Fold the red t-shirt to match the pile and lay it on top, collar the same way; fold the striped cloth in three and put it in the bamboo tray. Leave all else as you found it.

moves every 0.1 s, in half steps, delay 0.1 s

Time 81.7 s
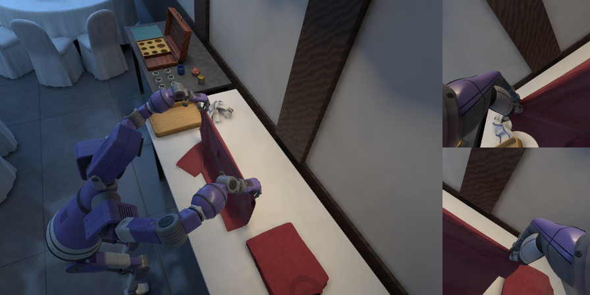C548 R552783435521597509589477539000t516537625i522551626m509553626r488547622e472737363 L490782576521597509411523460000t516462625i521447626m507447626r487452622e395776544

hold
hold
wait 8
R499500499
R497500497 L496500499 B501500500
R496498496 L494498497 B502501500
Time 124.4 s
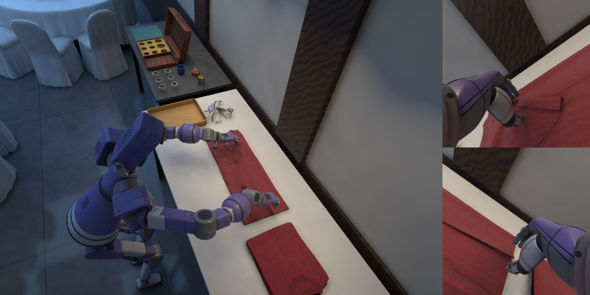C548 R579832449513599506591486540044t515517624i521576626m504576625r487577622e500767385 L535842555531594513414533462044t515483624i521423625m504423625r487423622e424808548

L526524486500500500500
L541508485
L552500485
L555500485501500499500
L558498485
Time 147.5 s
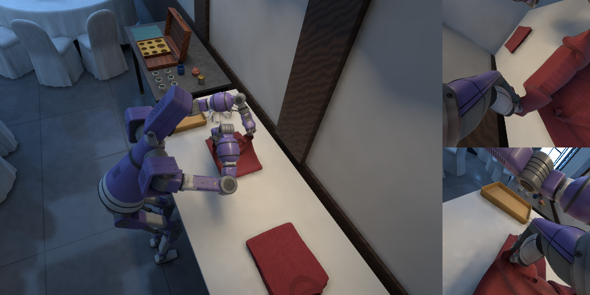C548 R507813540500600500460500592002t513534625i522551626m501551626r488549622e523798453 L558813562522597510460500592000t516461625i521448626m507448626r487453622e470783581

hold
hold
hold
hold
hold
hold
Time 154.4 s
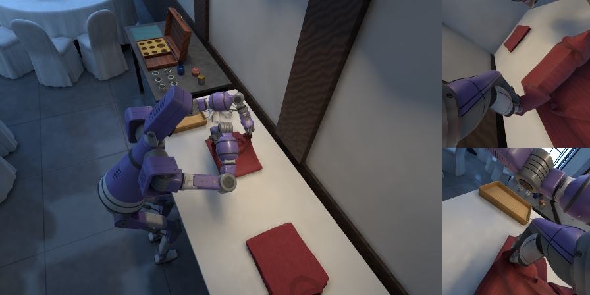C548 R505817546500600500460500592002t513534625i522551626m501551626r488549622e521799458 L555817569522597510460500592000t516461625i521448626m507448626r487453622e468785584

R489522534 L487522532
R487524538 L486524537
R487526538 L486526537
R486530540 L486530537
R487530538 L486528537
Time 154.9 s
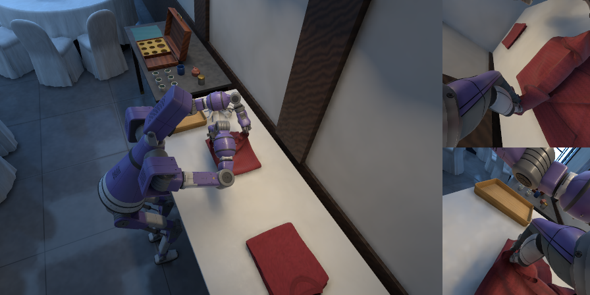C548 R502823556500600500460500592002t513534625i522551626m501551626r488549622e518801467 L552823577522597510460500592000t516461625i521448626m507448626r487453622e464789587

R487532535 L484532535
R489532534 L486534534
R489534534 L487534532
R487536532 L487534530
R490534530 L489534528
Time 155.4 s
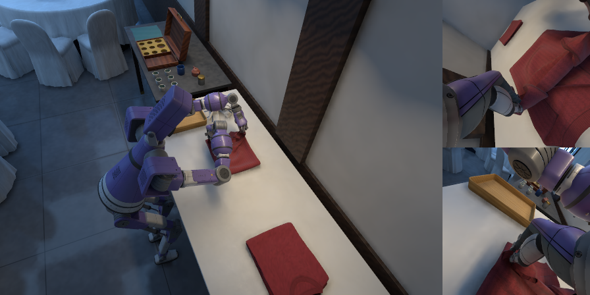C548 R499832565499600499460500592002t513534625i522551626m501551626r488549622e514805474 L548833587522597510460500592000t516461625i521448626m507448626r487453622e461792589

R491532525 L489534525
R491532523 L490534524
R493530521 L493530521
R493528521501500499500 L493528518
R494524517 L493524516
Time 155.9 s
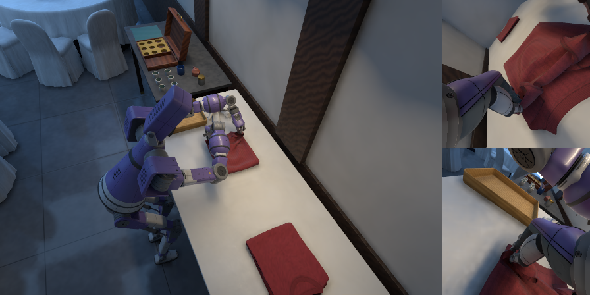C548 R497842572500600500460500592002t513534625i522551626m501551626r488549622e510808479 L545842593522597510460500592000t516461625i521448626m507448626r487453622e460795589

R497516508
L499504501
hold
hold
hold
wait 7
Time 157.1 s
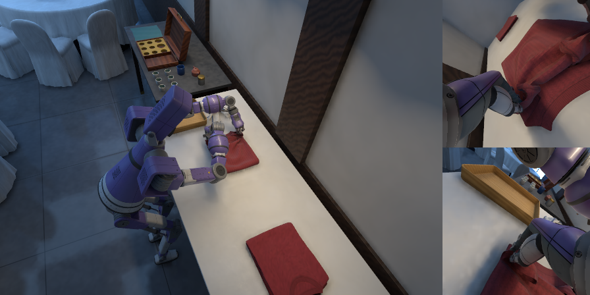C548 R496843573500600500460500592002t513534625i522551626m501551626r488549622e509808480 L545843594522597510460500592000t516461625i521448626m507448626r487453622e460796589

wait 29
Lt505457475
Rt506534484i497482491m503492495r499504500 Lt504468483i498519491m498509494r500494500
R499500501t503510496i499503499m502507499r498515501 Lt501495496i500496500m497492499r500486501
Rt502489499i500520500m502520499r499526501 Lt499517500i500482500m498485499r499477501
Rt501483500i499521500m501517499r500518499 Lt500521500i500479500m498479500r500478500
Rt501479500i498522498m502518499r502508498 Lt500523501i500480499m498483500r500486499
Rt500490500i499509499m501508500r501504498 Lt500510500i500491499m499490500r501493499
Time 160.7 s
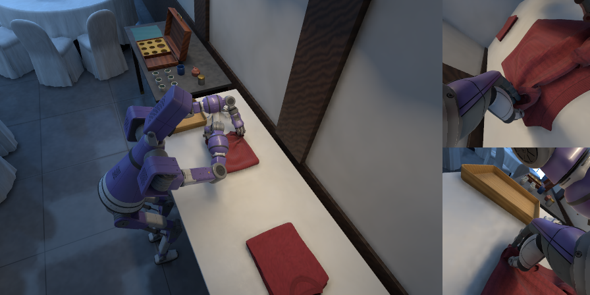C548 R496843573500600500460500592036t515521624i521572626m504571625r487571622e509808480 L545843594522597510460500592036t515479625i521428626m504429625r487428622e460796589

Rt500498500i500502500m500503500 Lt500502500i500498499m500497500
hold
hold
Ri500499500
R501502501 L501502501
L500502503
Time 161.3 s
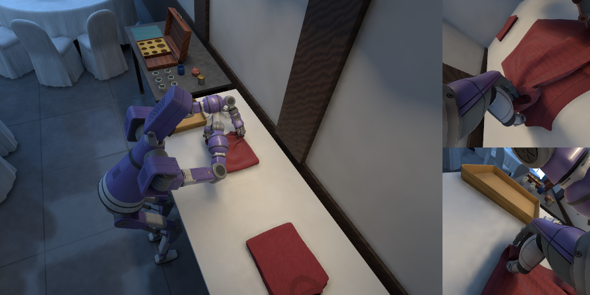C548 R496843573500600500460500592040t515519624i521574626m504574625r487574621e509808480 L545843594522597510460500592040t515481625i521426625m504426625r488425622e460796589

L499500501499502499500
R499500501
R499502501 L500502500
hold
R499502501 L500502500
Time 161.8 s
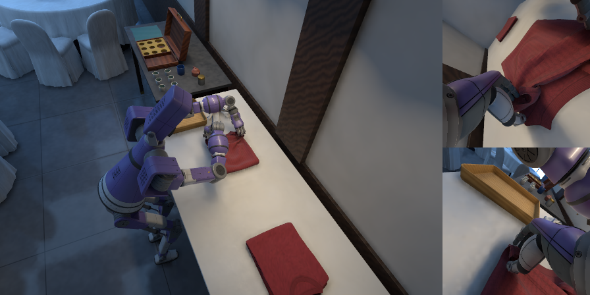C548 R496843573500600500460500592040t515519624i521574626m504574625r487574621e509809480 L545843594522597509461501592040t515481625i521426625m504426625r488425622e460796589

L499502501
hold
R501502501
L501500501
R499500501 L500502503
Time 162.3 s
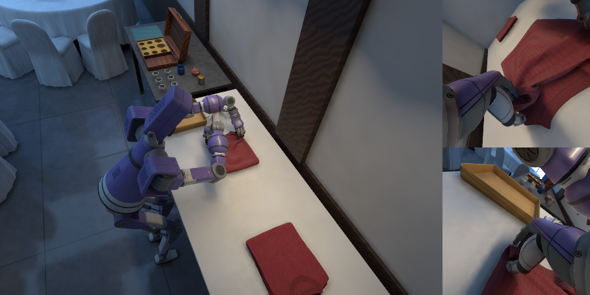C548 R496844574500600500460500592040t515519624i521574626m504574625r487574621e509809480 L545844595523597509461501592040t515481625i521426625m504426625r488425622e460796589

hold
hold
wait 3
R496504516e501482513 L490502513
R491506534499502501500e498470527 L479504527
R490506544e493468538 L472504537501500499500
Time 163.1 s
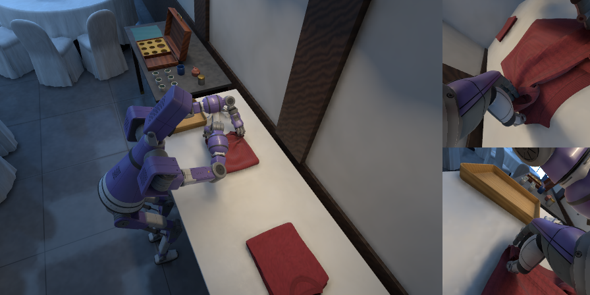C548 R495844576500600500461500592040t515519624i521574626m504574625r487574621e509805484 L544844597522597509461500592040t515481625i521426625m504426625r488425622e458796590

R487504547e487468541 L472502539
R486500554e480460551 L469498545
R486494557e474456554 L466496548
R490484538e484460535 L474486534501498501500
R496470516e503460514 L490472513
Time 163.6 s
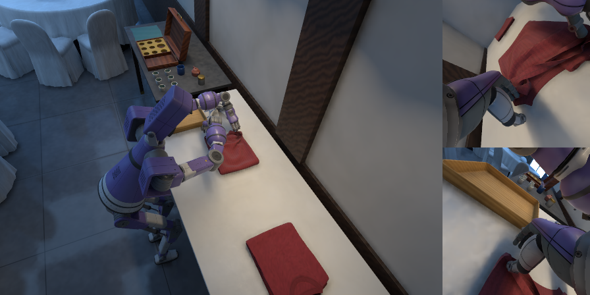C548 R492844590499600499461501592040t515519624i521574626m504574625r487574621e504795496 L535844609523597510461500592040t515481625i521426625m504426625r488425622e453795594

R504448496e521448496 L501448496e494476511
R510434482e531440483 L509434483e499470510
R510442473e531454475 L511444475
R511466466e530478468 L513466468
R517476458e533488456 L520476458
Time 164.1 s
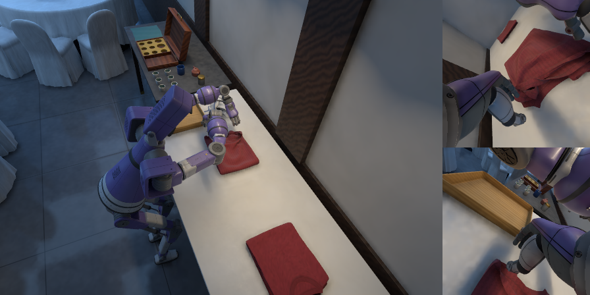C548 R493831587500600500461500592040t515519624i521574626m504574625r487574621e511783491 L536831605522597511460499592040t515481625i521426625m504426625r488425622e452790597

R520480446 L526480449
R523484435 L530482439
R524486428 L533484431
R526488424 L536488425
R529490421 L537490424
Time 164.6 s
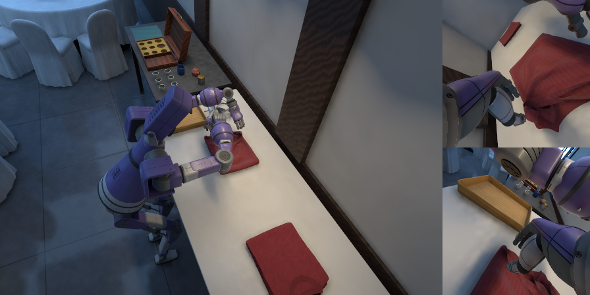C548 R500825568500600500461500592040t515519624i521574626m504574625r487574621e521782473 L545825587522597511460499592040t515481625i521426625m504426625r488425622e457791593

R529492421 L537492424
R529494418 L537494424
R527496422 L534496427e533494473
R524498431 L531498432e530492473
R523500435 L530500436
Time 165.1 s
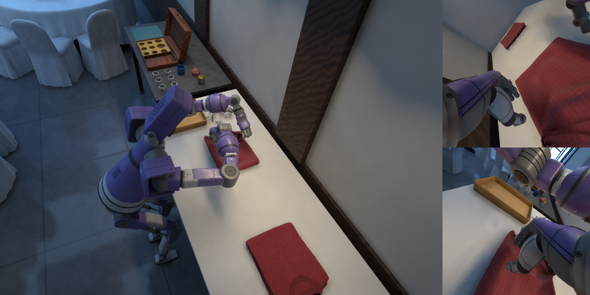C548 R507824548500600500461500592040t515519624i521574626m504574625r487574621e526783452 L554824568522597511460499592040t515481625i521426625m504426625r488425622e466790585

R524502439 L527504442
R523506441 L526506444
R521508445 L524506445
R520510449 L523508449
R519510451 L521510451
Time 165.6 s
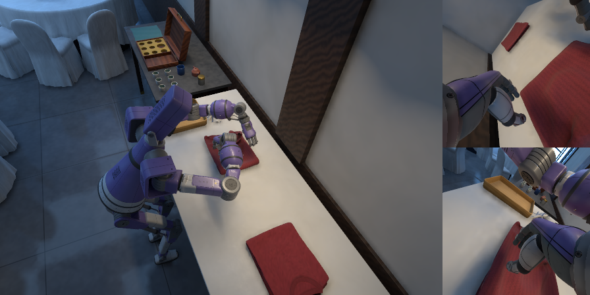C548 R513825532500600500461500592040t515519624i521574626m504574625r487574621e525785436 L561825552523597510460499592040t515481625i521426625m504426625r488425622e473790576

R520510452e493500453 L521512453
R519512456e493498456 L520512458
R516512459 L517512460
R513510465 L516510465
R509506480 L509506480
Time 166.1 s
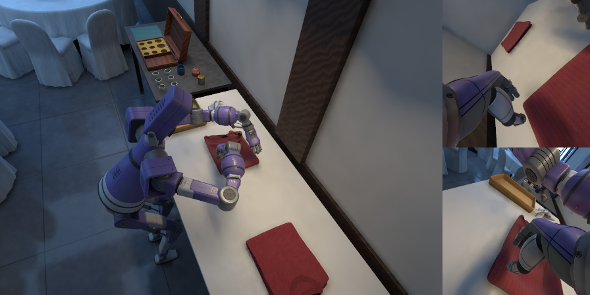C548 R518828518500600500461500592040t515519624i521574626m504574625r487574621e523785424 L567828539523597510460499592040t515481625i521426625m504426625r488425622e478790568

hold
hold
L500500500
R501502499 L501502499
R503520494 L503520494
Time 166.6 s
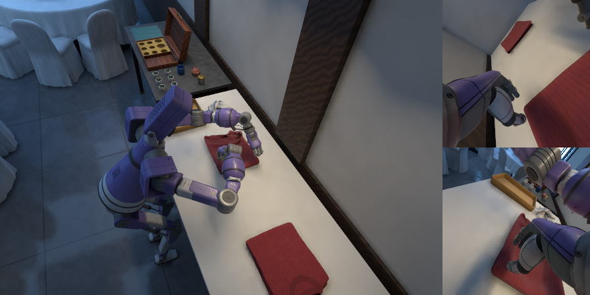C548 R518829517500600500461500592040t515519624i521574626m504574625r487574621e523786424 L567829538523597510460499592040t515481625i521426625m504426625r488425622e478791567

R506540492 L504540493499502501500
R509552489 L507554490
R509558486501498499500 L509556489
R507556487 L506554489
R507546490 L506546492
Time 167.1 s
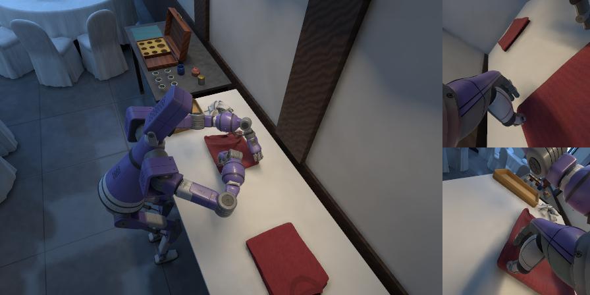C548 R520841515500600500460500592040t515519624i521574626m504574625r487574621e521792421 L569841536522597510461500592040t515481625i521426625m504426625r488425622e479796562

R503526494 L503526494
L501508499
hold
R500500500
L500500500499500501500
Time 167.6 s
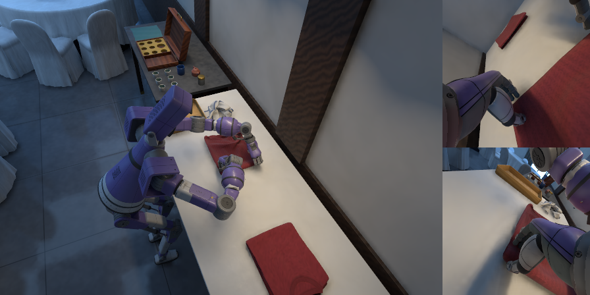C548 R520846514500600500460500592040t515519624i521574626m504574625r487574621e520794420 L569846535522597510461500592040t515481625i521426625m504426625r488425622e479797560

R500502500 L500502500
R500504500 L501504499
R500506500
R500506500 L500504500
R500506500 L501506501
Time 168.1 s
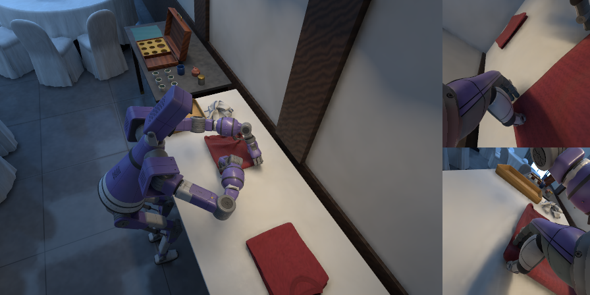C548 R520847514500600500460500592040t515519624i521574626m504574625r487574621e520794420 L569847535522597509461500592040t515481625i521426625m504426625r488425622e480797559

R500506500 L501506501
R501506499 L501506501
L501506501
R500504500 L500506500
L500504500
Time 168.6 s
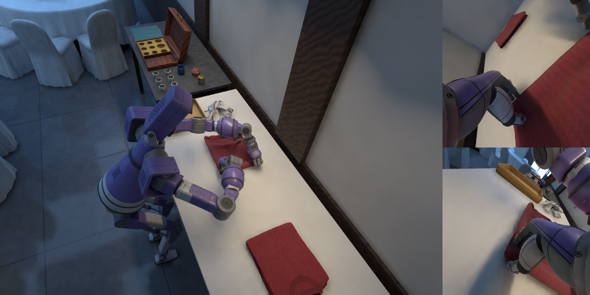C548 R521848514500600500460500592040t515519624i521574626m504574625r487574621e520795420 L570848535522597509461500592040t515481625i521426625m504426625r488425622e480797558

R500504500 L501504501t500499499
Rm501499500
hold
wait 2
L501502499t500500501
hold
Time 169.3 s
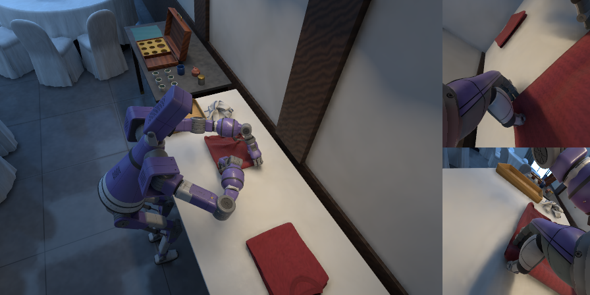C548 R520848514500600500460500592040t515519624i521574626m505574625r487574621e520795420 L570848535522597509461500592040t515481624i521426625m504426625r488425622e480797558

R500504500i499500499 L500504500
Rm499500500
R500504500 L501504501
R501504499 Lt501499500
L500506500
